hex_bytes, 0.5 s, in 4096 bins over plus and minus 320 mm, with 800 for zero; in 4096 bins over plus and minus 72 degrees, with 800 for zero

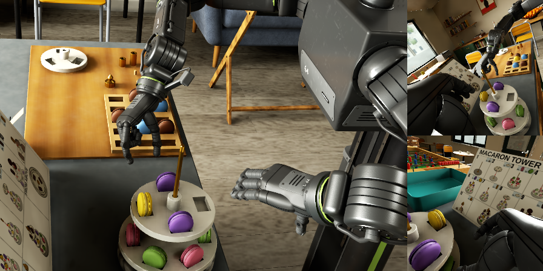R -26 642 836, 30 85 -43, -82 0 -57, 29, tips 13 10 105, 13 68 106, 5 37 62, -8 34 55, -18 33 49. L 174 506 574, -4 93 36, 78 25 -57, 81, tips 13 10 103, 18 -89 104, 3 -90 105, -11 -90 102, -24 -88 86. Base. Camera 804, 8 57 82, 99 -14 0

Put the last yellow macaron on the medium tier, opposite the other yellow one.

5395FD72392D6CE5ADA2E8008008008008008008008008008008008008057FE80B800800800800800800000800800800800800800800800800800800800800800800800800800
